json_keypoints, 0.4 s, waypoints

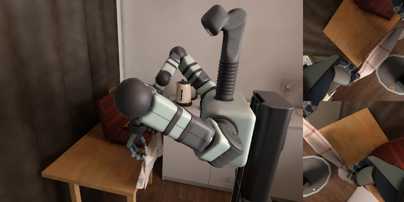R 332 -99 171, -54 0 -84, 84 0 -54, 0, tips 13 36 103, 18 47 105, 3 46 104, -10 43 102. L 336 101 171, -55 -1 -84, -84 0 55, 0, tips 13 -35 103, 17 -47 105, 4 -48 104, -11 -43 102. Base. Camera 147 720 637, 24 -91 -34, -97 -25 1
{"right": {"points": [396.4, -98.7, 271.8, 323.5, -98.7, 175.9, 340.3, -98.7, 165.2], "thumb": [13.2, 36.4, 102.7], "index": [18.2, 47.2, 104.9], "middle": [3.2, 46.0, 104.1], "ring": [-10.2, 42.7, 102.5]}, "left": {"points": [402.2, 101.5, 271.5, 327.8, 100.7, 176.8, 344.6, 100.7, 165.7], "thumb": [13.3, -34.9, 102.6], "index": [17.1, -47.1, 104.8], "middle": [3.6, -48.2, 104.5], "ring": [-10.9, -43.4, 102.1]}, "base": [0.0, 0.0, 0.000]}

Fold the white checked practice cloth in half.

{"right": {"points": [395.4, -97.4, 210.2, 327.1, -97.5, 111.0, 344.5, -97.4, 101.1], "thumb": [13.6, 41.9, 100.6], "index": [17.6, 41.3, 102.8], "middle": [3.2, 46.4, 103.9], "ring": [-10.3, 42.6, 102.4]}, "left": {"points": [400.4, 101.1, 209.7, 329.5, 99.9, 112.4, 346.6, 100.0, 102.0], "thumb": [13.6, -40.4, 100.5], "index": [16.9, -41.8, 102.8], "middle": [3.7, -46.3, 103.6], "ring": [-10.9, -43.3, 102.1]}, "base": [-0.1, 0.1, 0.000]}
